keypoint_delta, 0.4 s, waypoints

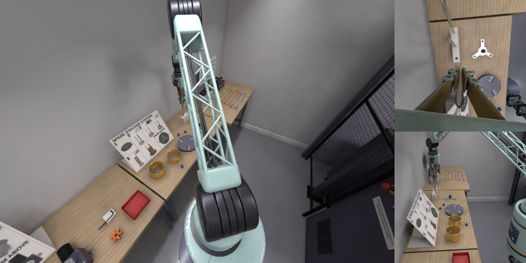R -138 637 1043, 0 100 2, 71 1 -70, 11. Camera 908, 0 70 72, 100 0 0

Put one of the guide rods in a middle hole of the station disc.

R526496334506500486497500509
